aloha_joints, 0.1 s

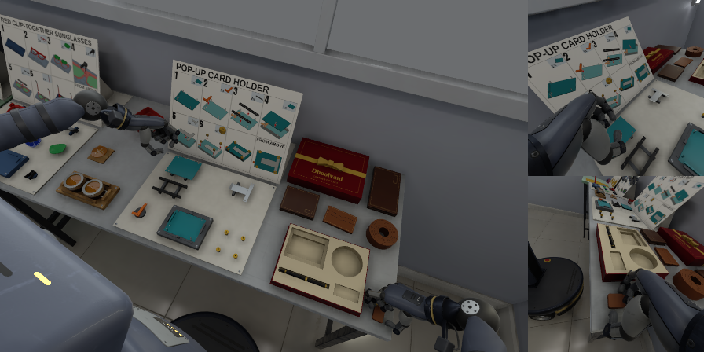R joints 12 69 -25 85 113 -78 -66, 381 -402 -4, -31 14 -94, 40 92 0, 22, tips 17 21 106, 17 73 107, 6 44 74, -10 40 66, -21 39 60. L joints 65 79 -73 105 106 -45 4, 500 301 140, -14 -41 -90, -94 34 0, 9, tips 17 -30 107, 17 -64 108, 7 -43 74, -10 -40 66, -22 -39 59. Torso joints 690. Base. Camera 135 -165 785, 53 22 -82, 44 -90 4
[1.138, 1.374, -1.266, 1.833, 1.858, -0.791, 0.077, 0.10, 0.017, -0.030, 0.107, 0.017, -0.064, 0.108, 0.007, -0.043, 0.074, -0.010, -0.040, 0.066, -0.022, -0.039, 0.059, 0.204, 1.211, -0.435, 1.477, 1.974, -1.361, -1.149, 0.23, 0.017, 0.021, 0.106, 0.017, 0.073, 0.107, 0.006, 0.044, 0.074, -0.010, 0.040, 0.066, -0.021, 0.039, 0.060, 0.690, 0.000, 0.000, 0.000]

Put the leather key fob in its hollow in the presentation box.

[1.140, 1.372, -1.266, 1.833, 1.856, -0.793, 0.080, 0.09, 0.018, -0.030, 0.107, 0.017, -0.064, 0.108, 0.007, -0.044, 0.074, -0.010, -0.040, 0.065, -0.021, -0.039, 0.059, 0.203, 1.207, -0.437, 1.472, 1.974, -1.361, -1.154, 0.17, 0.017, 0.026, 0.107, 0.017, 0.069, 0.108, 0.006, 0.043, 0.074, -0.010, 0.040, 0.066, -0.021, 0.039, 0.060, 0.690, 0.000, 0.000, 0.000]
